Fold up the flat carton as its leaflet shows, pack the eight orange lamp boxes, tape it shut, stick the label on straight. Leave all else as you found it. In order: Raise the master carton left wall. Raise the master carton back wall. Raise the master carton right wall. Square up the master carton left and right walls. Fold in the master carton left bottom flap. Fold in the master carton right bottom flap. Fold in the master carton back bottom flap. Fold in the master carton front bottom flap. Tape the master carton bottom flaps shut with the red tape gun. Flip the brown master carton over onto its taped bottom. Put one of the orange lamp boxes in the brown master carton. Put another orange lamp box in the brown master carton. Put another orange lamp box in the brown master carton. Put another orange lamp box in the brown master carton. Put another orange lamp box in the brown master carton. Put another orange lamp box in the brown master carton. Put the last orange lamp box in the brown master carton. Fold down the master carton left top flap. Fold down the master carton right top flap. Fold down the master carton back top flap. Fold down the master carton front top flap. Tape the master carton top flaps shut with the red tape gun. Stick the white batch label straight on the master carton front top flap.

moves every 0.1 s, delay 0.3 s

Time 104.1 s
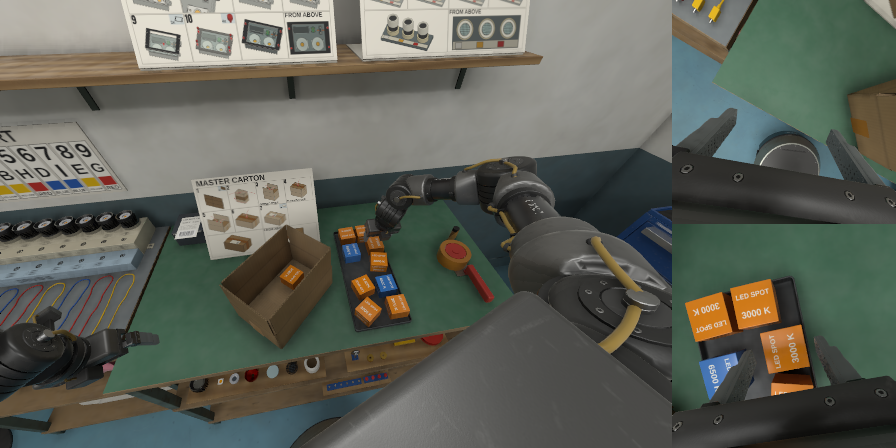C546 R539678403494594534599500517072e589578352 L389645293494594532588490546110e354547236 E471545

hold
R501500500
R501498500
R500485500
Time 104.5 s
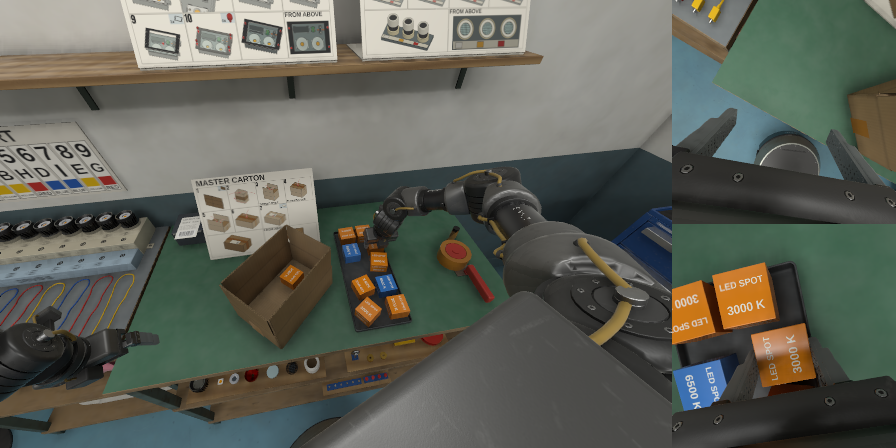C546 R539686403494594534599500517058e585584351 L389645293494594532588490546110e353547236 E471545

R498467500e509479503
R492450495500498500500e509470505
R484440489499495499500
R472435481499489499500 L500500499
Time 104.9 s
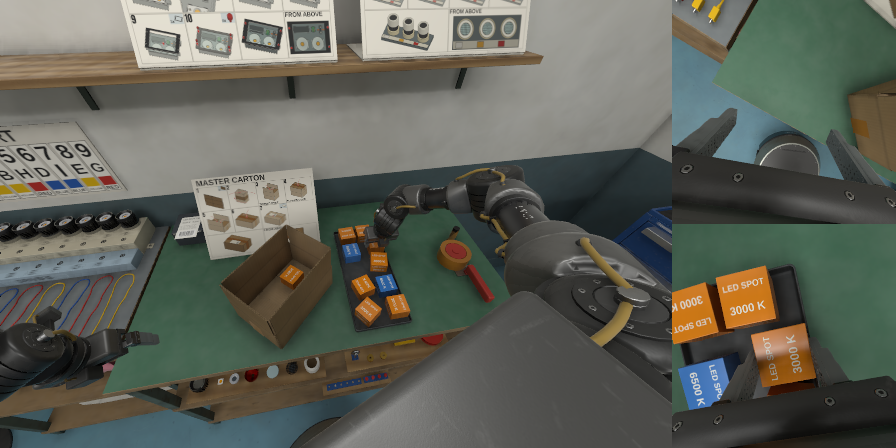C546 R539683402494594534599500516057e586583351 L389645293494595532588490546110e354547236 E471545

R464436476498485499500
R456440471498483499500
R450444468498482499500
R445456464498482499500e469476512
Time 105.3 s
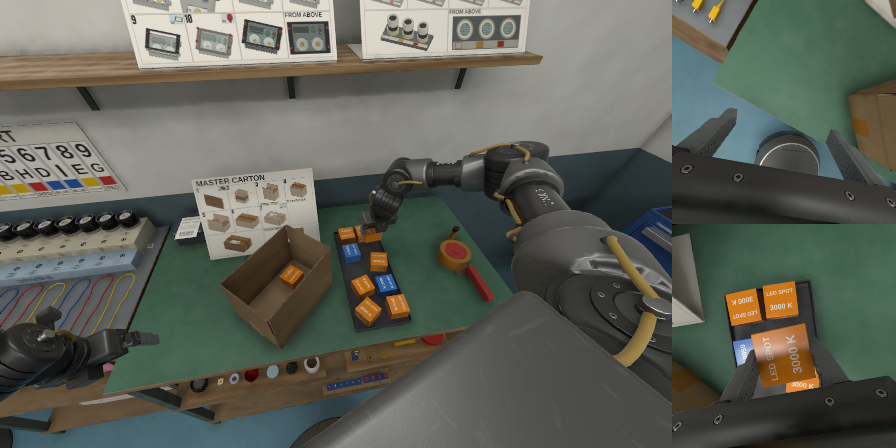C546 R531659398491594533596500526057e589570353 L389645293494594532588490546110e353547236 E471545

R439466460499482500500e460479512
R435481457499482500500e450482511
R432490456500482500500e442485509
R432497455500482500500e438492506
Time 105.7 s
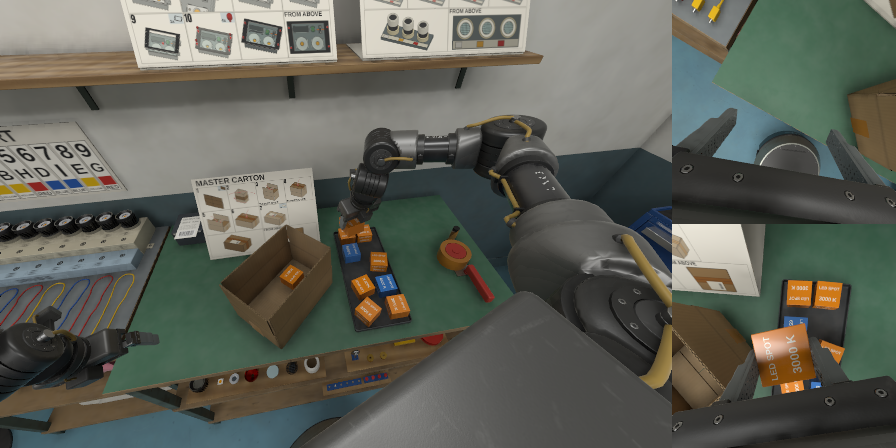C546 R511638384485595528587500549057e582559357 L389644293494594532588490546110e353546236 E471545

R431498455500482501500e437498502
R432499455500482502500e438500498
R434500456501484502500
R440499460501488501500
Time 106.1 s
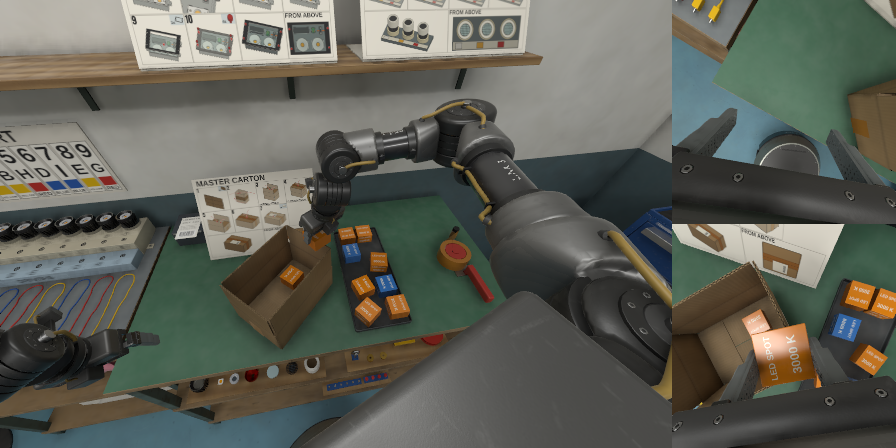C546 R487635369479595524574499567057e560554360 L390645293494595532588490546110e354547236 E471545

R448500465501492501500
R459499473
R471499480
R485499490
